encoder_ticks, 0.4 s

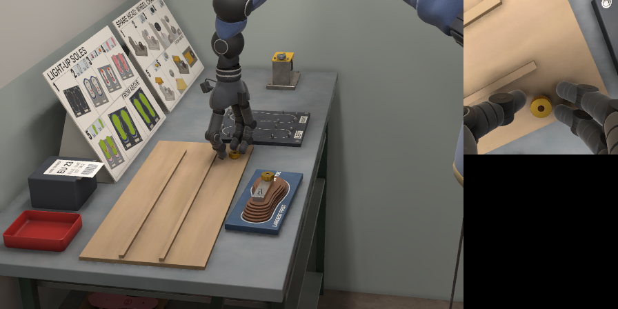R joints 126 61 -131 121 -74 9 -74, 621 -426 35, 0 0 -100, -78 -62 0, 34, tips 0 -29 176, 15 28 179, -15 27 179. Torso joints 596. Camera 870 1295 789, -13 -90 -41, -99 16 -3
3483,2746,554,3425,1205,2152,1211,34,0,-29,176,15,28,179,-15,27,179,596

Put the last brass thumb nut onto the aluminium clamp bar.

3486,2742,565,3439,1199,2156,1229,34,0,-29,176,15,27,178,-15,27,177,596
